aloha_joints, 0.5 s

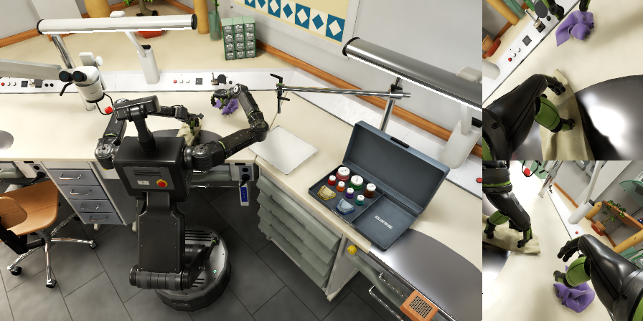R joints 83 51 -73 78 120 -55 -45, 590 -197 121, 17 30 -94, 45 82 35, 28, tips 15 25 124, 24 68 125, 6 68 125, -10 40 66, -21 39 60. L joints 96 9 -101 97 56 -78 91, 495 -62 21, 0 0 -100, -100 7 0, 64, tips 15 -7 124, 24 -86 125, 7 -86 125, -10 -40 66, -22 -39 59. Torso joints 357. Base. Camera -938 -536 1235, 69 10 -71, 8 -99 -6
[1.672, 0.154, -1.757, 1.695, 0.984, -1.359, 1.589, 0.67, 0.015, -0.007, 0.124, 0.024, -0.086, 0.125, 0.007, -0.086, 0.125, -0.010, -0.040, 0.066, -0.022, -0.039, 0.059, 1.449, 0.893, -1.274, 1.362, 2.097, -0.959, -0.783, 0.29, 0.015, 0.025, 0.124, 0.024, 0.068, 0.125, 0.006, 0.068, 0.125, -0.010, 0.040, 0.066, -0.021, 0.039, 0.060, 0.357, 0.000, 0.000, 0.000]

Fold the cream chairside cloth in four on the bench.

[1.662, 0.152, -1.763, 1.691, 0.974, -1.354, 1.593, 0.64, 0.015, -0.009, 0.124, 0.024, -0.085, 0.125, 0.007, -0.085, 0.125, -0.010, -0.040, 0.066, -0.021, -0.039, 0.059, 1.449, 0.893, -1.274, 1.361, 2.097, -0.959, -0.784, 0.29, 0.015, 0.026, 0.124, 0.024, 0.068, 0.125, 0.006, 0.068, 0.126, -0.010, 0.040, 0.066, -0.021, 0.039, 0.059, 0.357, 0.000, 0.000, 0.000]
